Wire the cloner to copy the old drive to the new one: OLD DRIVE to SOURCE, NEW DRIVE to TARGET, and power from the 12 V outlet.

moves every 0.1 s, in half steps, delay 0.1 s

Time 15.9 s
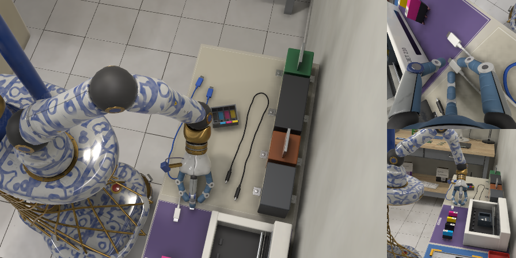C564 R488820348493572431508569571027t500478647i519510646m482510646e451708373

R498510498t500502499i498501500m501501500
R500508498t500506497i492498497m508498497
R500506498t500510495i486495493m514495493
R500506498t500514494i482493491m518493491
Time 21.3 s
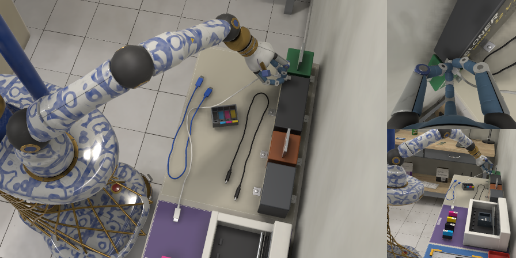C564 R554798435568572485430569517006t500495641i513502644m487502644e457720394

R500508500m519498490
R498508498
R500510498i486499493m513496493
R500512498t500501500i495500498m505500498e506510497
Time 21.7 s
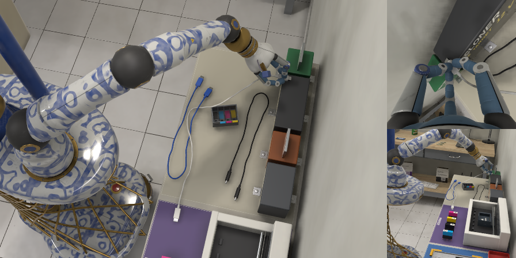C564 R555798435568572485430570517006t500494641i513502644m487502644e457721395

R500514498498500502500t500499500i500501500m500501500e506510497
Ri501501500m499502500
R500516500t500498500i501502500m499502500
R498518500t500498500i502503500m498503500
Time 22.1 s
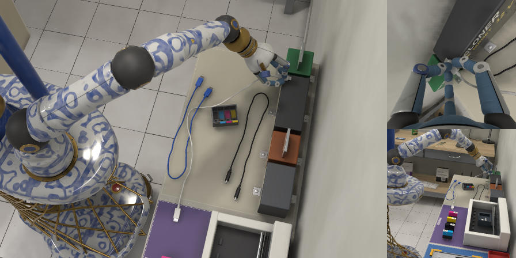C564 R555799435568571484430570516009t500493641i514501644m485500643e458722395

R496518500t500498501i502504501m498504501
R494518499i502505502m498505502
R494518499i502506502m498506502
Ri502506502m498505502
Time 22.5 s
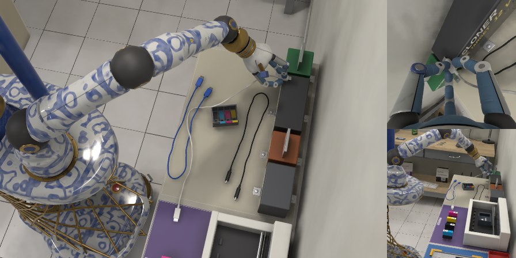C564 R553799435569571485431570516014t500488643i516503644m484503644e458721395

Rm501500500
Rt500505498i500500501
Ri499498500
Rt500506497i499497499
Rt500507498m500499500
Rt500507497
Rt500508497
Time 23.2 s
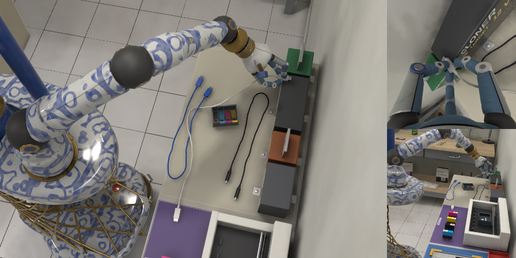C564 R553799436569571484431570516015t500487643i516504644m484504644e458721395

R502516498500500502500t500507497i501499500m499500500
R500516498499498494500
R500518498496498485500t500508497i502499500
R502516500t500508496
R502514500498500498500t500496502i500504502m501505502
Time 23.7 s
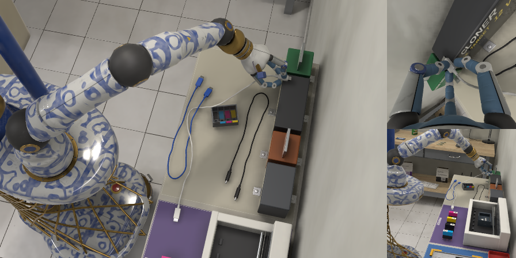C564 R553800435573566484435575515016t500487643i516504644m483504644e457720396

Rt500494503i497503502m503504502
Rt500493504i494501503
Rt500495502i497500501m504500500
Ri496498500m504498500
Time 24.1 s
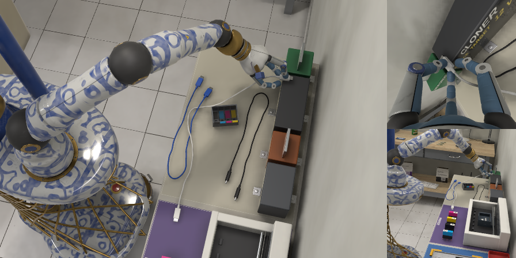C564 R553801436574565484437576514019t500481646i514508646m485508646e456720397

Rm504498500
Rt500504499i496497498m502499499
R502504498t500508498i493495496m505497497
Rm504498497
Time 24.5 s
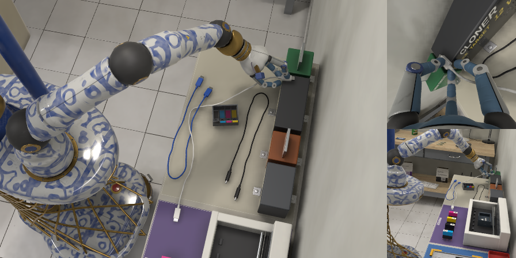C564 R553801436574565484436576514017t500477647i511507647m489506646e457721397

Rt500507498
R502504500500500500500i498497499
R500500500499500496500
R496494500497500490500
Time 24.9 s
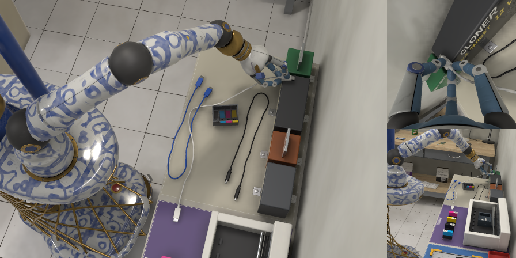C564 R553801436574565484436576514012t500479647i507506644m491506645e457721397

R484482502496500481500m501497499
R469474504495500473500t500506498i497496498m503496498
R453488506494500469500t500506498i495496497m505495497
R443510507492500469500t500507497i494496496m506496497
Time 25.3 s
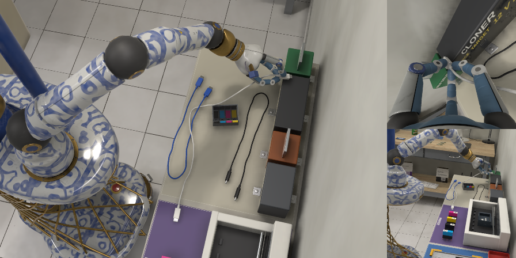C564 R550798436582555482447584512009t500482646i507505644m491505644e453717400

R449534504492500469500t500508497i493495496m506496497
R462552499494500469500t500509496i492495495m507496496
R480562496495500473500i491494495m508495495
R497560494495500477500t500510496i490493494m509494495
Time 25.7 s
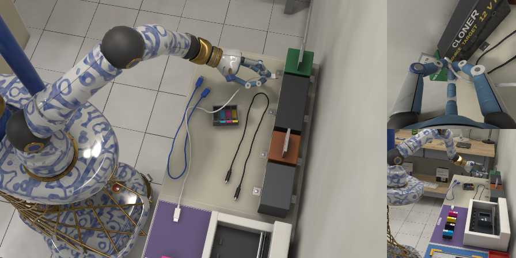C564 R541803436592534480466594507006t500483646i506504644m493505644e452720407

R511546491496500485500t500511495i489493493m510494494e524558515
R517530492t500512494i488492492m511493493
R515514492500500498500t500513494i487492491m512493492
R510508497i486491491m513492492
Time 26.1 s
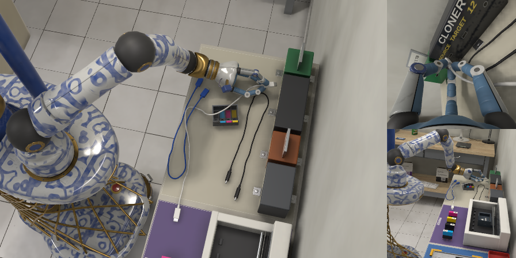C564 R542812435595524479477597505005t500483646i505504644m493504644e457731411

Rt500514493i486491490m514492491
Rt500515492i485490489m515491490
Rt500516492i484489488m516491489
Rt500517491i483489487m517490488
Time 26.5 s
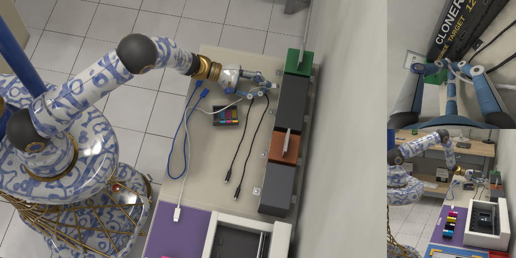C564 R543813435595523479477597505004t500484646i505504644m493504644e457732411

Ri482488486m518490487
hold
hold
hold
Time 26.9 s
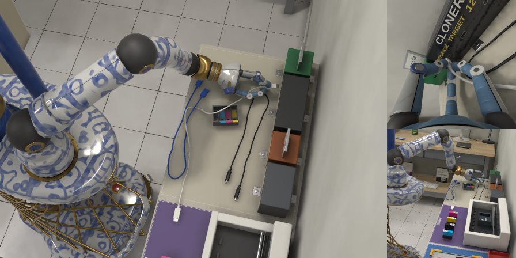C564 R543813435595523479477597505004t500484646i505504644m494504644e457732411

hold
hold
R500500500498506500500
R500502502496512500500
R499506508494518499500
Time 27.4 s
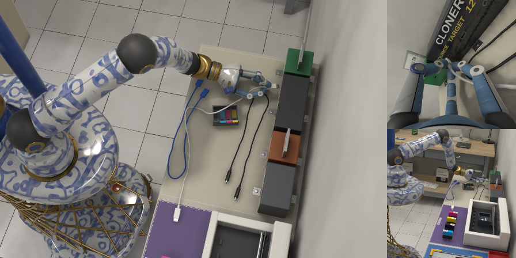C564 R543813434594523476477597505004t500484646i505504644m494504644e457732411

R499508510492524499500
R497508510492528499500
R497508508492528499500
R497506506494520499500
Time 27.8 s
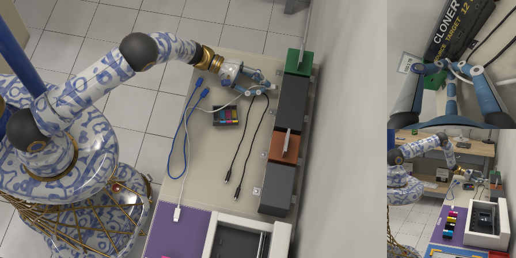C564 R543815436589521459478598504004t500484646i505504644m494504643e457739417

R500504504496512500500
R500500502498506498500
hold
hold
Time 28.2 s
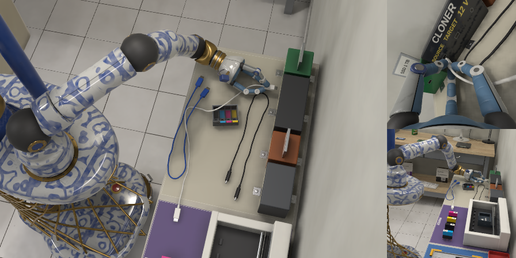C564 R543816436585520451479598503004t500484646i505504644m494504643e456745421

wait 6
R500500498
R502498496
R505496493
R505496491
